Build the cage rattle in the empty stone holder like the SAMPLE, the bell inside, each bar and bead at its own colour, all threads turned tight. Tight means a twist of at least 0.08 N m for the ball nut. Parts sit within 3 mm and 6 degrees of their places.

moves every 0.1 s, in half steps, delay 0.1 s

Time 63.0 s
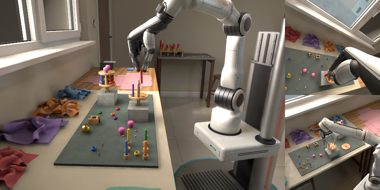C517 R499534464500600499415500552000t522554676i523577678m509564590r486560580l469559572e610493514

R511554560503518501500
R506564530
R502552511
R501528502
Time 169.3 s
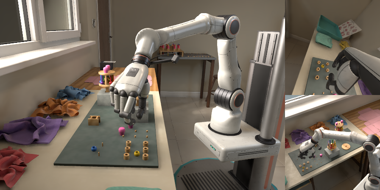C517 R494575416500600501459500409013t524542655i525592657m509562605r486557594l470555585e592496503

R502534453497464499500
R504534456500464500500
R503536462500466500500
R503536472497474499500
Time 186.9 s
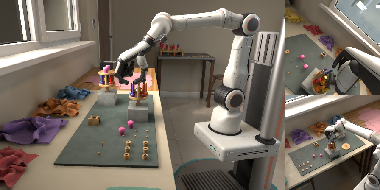C517 R488559484499600500401499487010t524544655i525588657m509562600r486560586l469555578e621493518

Rt500501500m500500503r500500503l501500503
Rm500500503r500500503
Rl500500502
Rm500500502r500499502l500501502
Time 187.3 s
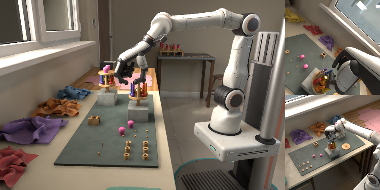C517 R488559484499600500401499487009t524545655i525588657m509562604r486560591l470554583e621493518

hold
Rr500499501l500501502
R501496502r500499501
R501478502r500499501
R502458503500504500500t500499500i500501500r500499501
R504452514500518500500
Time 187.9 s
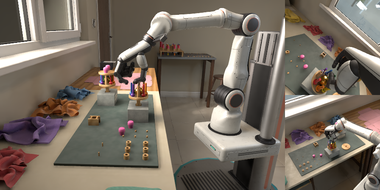C517 R488557484499600500401499487009t524545655i525588657m509562605r486558593l469555585e621493518

R509464528500530500500
R512486543500534500500
R516506552500536500500
R515522555502540499500
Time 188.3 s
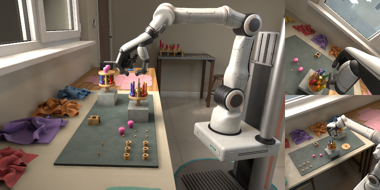C517 R489550489499600500400499506010t524544655i525589657m509562605r486557594l469556585e623493518

R514526553502540499500
R514532550502538499500
R514534550502538499500
R513538549503538498500
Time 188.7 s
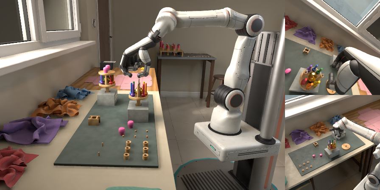C517 R492555501499600499406499534010t524544655i525589657m509562605r486557594l469556585e626494519

R514540546503538498500
R514542546502540499500
R513544544502540499500
R513546544502540499500
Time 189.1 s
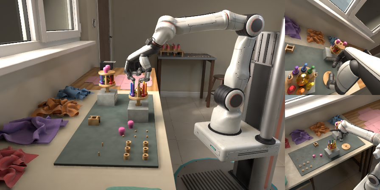C517 R495563511499600500420500560010t524544655i525589657m509562605r486557594l469556585e626494519

R511548541503538498500
R511548538503538498500
R509550535502538499500
R507550529502536499500
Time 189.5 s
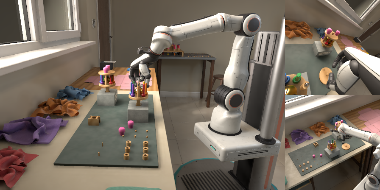C517 R497574520500600500440500580010t524544655i525589657m509562605r486557594l469556585e621493518

R507550522502532499500
R506546513502522499500
R503538505502512499500
R501522502502506499500
